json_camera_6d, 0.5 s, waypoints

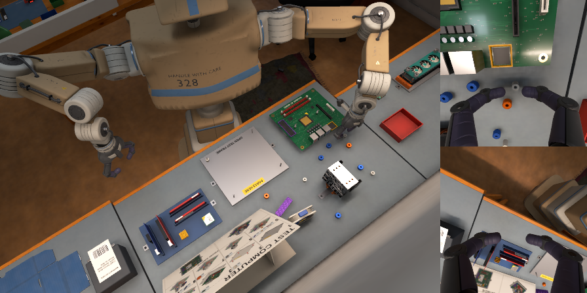R -323 62 987, 8 46 88, 53 -77 36, 38, tips 0 -28 130, 0 27 130. L 496 -51 1161, 9 46 88, 83 -52 19, 25, tips 0 21 130, 0 -21 131. Base. Camera 1866, -8 -47 -88
{"right": {"position": [-0.323, 0.062, 0.987], "rotation": [-0.844, -0.438, 0.309, 0.530, -0.769, 0.357], "gripper": 0.038, "thumb": [0.000, -0.028, 0.130], "index": [0.000, 0.027, 0.130]}, "left": {"position": [0.496, -0.051, 1.161], "rotation": [-0.547, -0.719, 0.428, 0.833, -0.520, 0.190], "gripper": 0.025, "thumb": [0.000, 0.021, 0.130], "index": [0.000, -0.021, 0.131]}, "base": [0.000, 0.000, 0.000]}

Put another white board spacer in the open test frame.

{"right": {"position": [-0.323, 0.062, 0.987], "rotation": [-0.844, -0.438, 0.310, 0.530, -0.770, 0.356], "gripper": 0.039, "thumb": [0.000, -0.028, 0.130], "index": [0.000, 0.027, 0.131]}, "left": {"position": [0.500, -0.039, 1.182], "rotation": [-0.546, -0.717, 0.434, 0.833, -0.518, 0.193], "gripper": 0.025, "thumb": [0.000, 0.022, 0.130], "index": [0.000, -0.021, 0.131]}, "base": [0.000, 0.000, 0.000]}
